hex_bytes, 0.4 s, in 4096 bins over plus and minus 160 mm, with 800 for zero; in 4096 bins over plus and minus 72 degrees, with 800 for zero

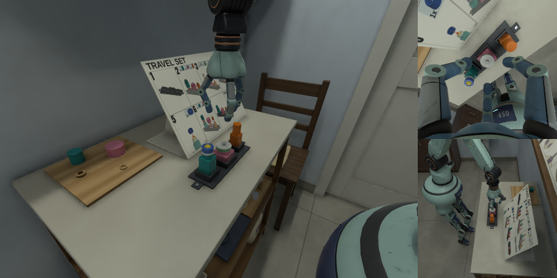R 42 190 481, 0 100 1, 95 1 -32, 63, tips 0 -39 146, 34 19 146, -34 20 146. Base. Camera 1144, 1 50 86, 100 -1 0

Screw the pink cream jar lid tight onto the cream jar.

4765428CD7FF8014438E6800800800800800800800800800800800800
